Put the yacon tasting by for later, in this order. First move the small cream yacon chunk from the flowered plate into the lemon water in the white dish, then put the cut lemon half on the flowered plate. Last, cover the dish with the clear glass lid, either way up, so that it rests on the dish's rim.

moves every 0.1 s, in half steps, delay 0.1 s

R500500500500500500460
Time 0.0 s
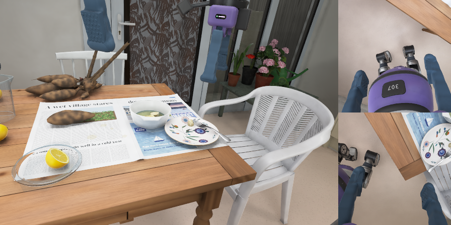C526 R530533363500600500540500591100e609476375 L480514297500600500541500591100e453479224

R502508512500510500460
R500522530499524502460
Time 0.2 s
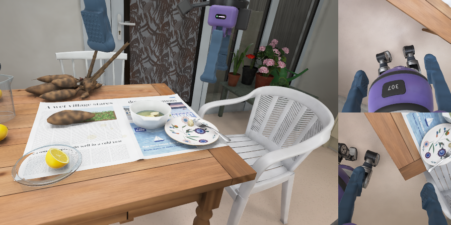C526 R530533364500600500541500591097e609476375 L480514297500600500541500591100e453479224

R501530544501534503460
R502532546501536503465
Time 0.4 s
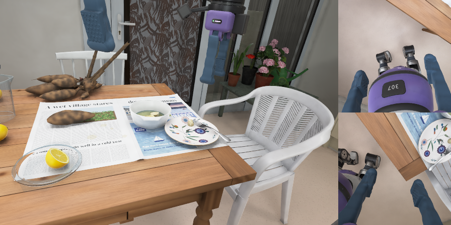C526 R530536368499600500551501586053e610477375 L480514297500600500541500591100e453479224

R502530546501536503500
R500530546501536503500
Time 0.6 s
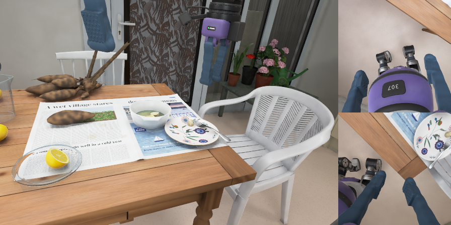C526 R530540373498600500563501578029e611478375 L480514297500600500541500591100e453479224

R501530544501536503500
R501530544501536503500e497492497
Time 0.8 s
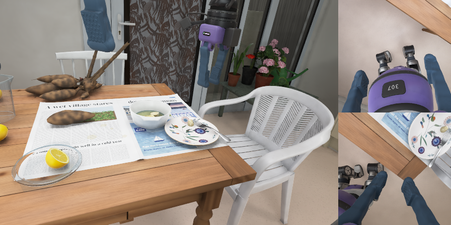C526 R530543378497600501573501568028e611478375 L480514297500600500541500591100e453479224

R502530546503536503500
R502530546504536502500
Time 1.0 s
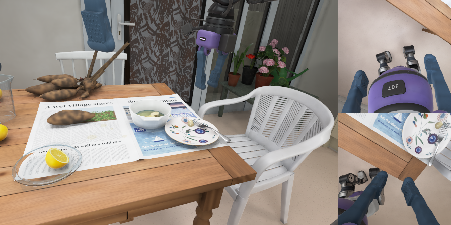C526 R530547383497600501582502558028e611478375 L480515297500600500541500591100e453479224

R500530546501536503500
R501532544501536503500
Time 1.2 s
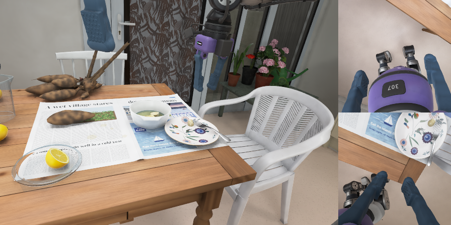C526 R530550388496600503589502546028e610478375 L480514297500600500541500591100e453479224

R501532544501536503500
R502532546501536503500
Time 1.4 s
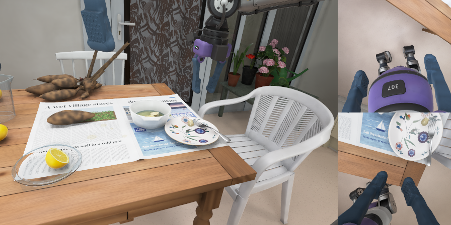C526 R531554393496600503594503533028e609479376 L480514297500600500541500591100e453479224

R502530546501536503500
R501530544501536503500
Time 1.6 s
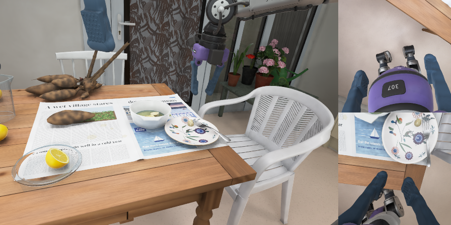C526 R531557398495600504598504520028e608480377 L480514297500600500541500591100e453479224

R501530544501536503500
R500530546501536503500
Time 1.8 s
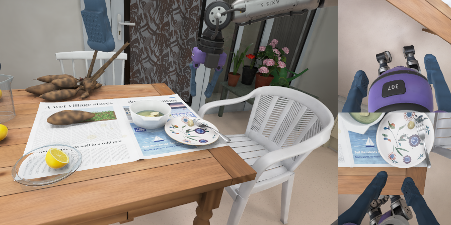C526 R531560403495600505600505506028e607481378 L480514297500600500541500591100e453479224

R502532546501536503500
R501532544503536503500
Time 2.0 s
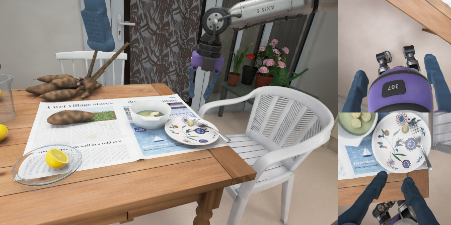C526 R531564408495600505600506492028e606483380 L480514297500600500541500591100e453479224

R502532542503536503500
R502534542501536503500
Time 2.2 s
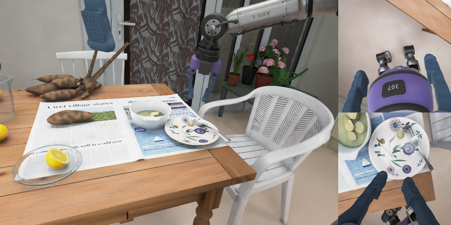C526 R531568413494600507597507478028e605486381 L480514297500600500541500591100e453479224

R500538539501536503500
R499540537501536503500
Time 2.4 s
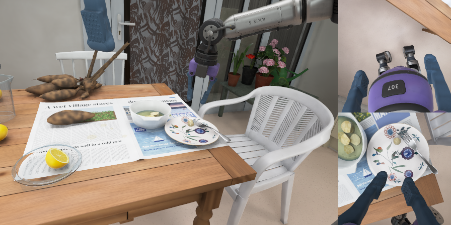C526 R531571418494600508593508465028e604489383 L480514297500600500541500591100e453479224

R500540535501536503500
R501542533501536503500
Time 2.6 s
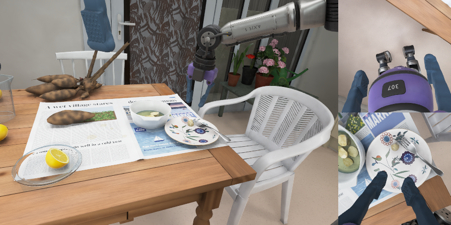C526 R531576421495600508587509452028e603493384 L480514297500600500541500591100e453479224

R502544531501536503500
R500544530501536503500
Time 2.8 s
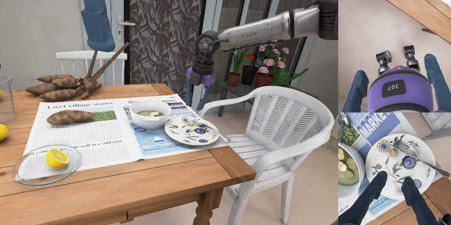C526 R531581425495599509580510441028e602498386 L480514297500600500541500591100e453479224

R500544530503534503500
R502546531504536502500
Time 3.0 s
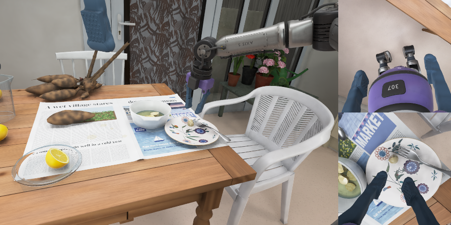C526 R531585428495599510571510430028e602505387 L480514297500600500541500591100e453479224

R501534522502526501500
R500516511500512500500
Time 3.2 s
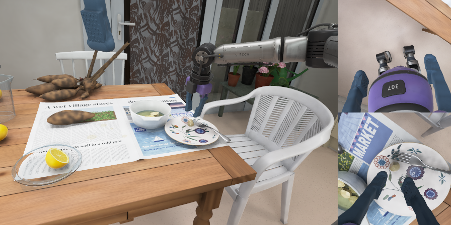C526 R532591431496599511561511422028e602517387 L480514297500600500541500591100e453479224

hold
hold
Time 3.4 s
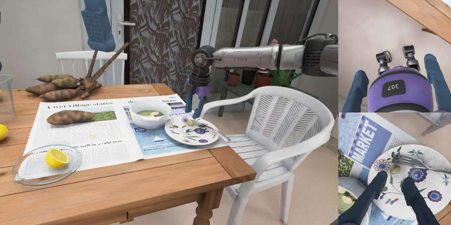C526 R532591432496599511559511420028e602522387 L480514297500600500541500591100e453479224

R500502500501500503500
R499518502501506507500
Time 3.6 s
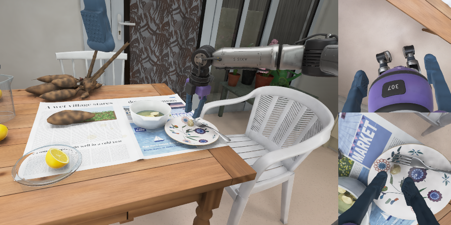C526 R532591432496599511559511420028e602522387 L480514297500600500541500591100e453479224

R496532505502512512500
R496538505500510511500
